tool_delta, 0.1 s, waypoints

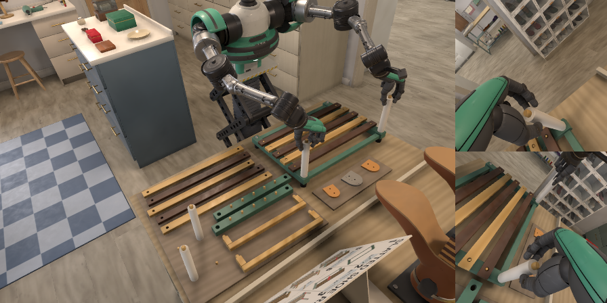R 184 649 764, -1 100 1, 86 0 51, 24, tips 15 27 125, 24 65 126, 6 66 125, -10 40 66, -22 39 60. L 523 648 974, 0 100 1, -91 1 -42, 25, tips 15 -27 124, 24 -67 125, 6 -67 125, -10 -40 66, -22 -39 59. Base. Camera 839, -7 65 76, 99 11 0

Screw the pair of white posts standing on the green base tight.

R501500500500500500495t500505499i500497500m500498500r500500499l500500500 L500500500501500501498t500501500i500504500m500504500r500499499l501500499 B500501500
